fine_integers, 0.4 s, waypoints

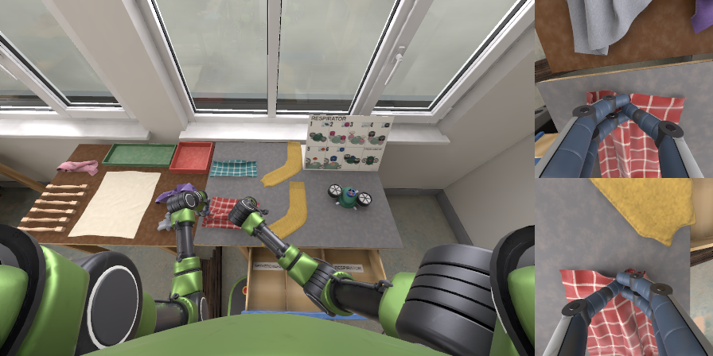R 423 79 799, -2 0 -100, -99 16 2, 0, tips 0 -10 145, 12 -1 146, -12 2 147. L 457 294 798, -2 0 -100, 97 -24 -2, 0, tips 0 6 144, 12 -2 146, -12 4 145. Base. Head 0 57. Camera 102 1 1651, 54 0 -84, 0 -100 0
42322,7904,79873,20272,-23769,-209,0,0,-961,14523,1151,-91,14583,-1152,230,14689,45702,29378,79843,-24570,-19307,247,0,0,566,14398,1151,-186,14634,-1151,352,14481,0,0,0,17,9992

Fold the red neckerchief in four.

42513,7866,80306,20273,-23767,-209,0,0,1604,13015,1151,-1877,13551,-1152,-1950,13454,45691,29433,80349,-24572,-19313,251,44,0,-1756,12973,1152,1853,13480,-1151,2009,13450,64,52,0,17,9988
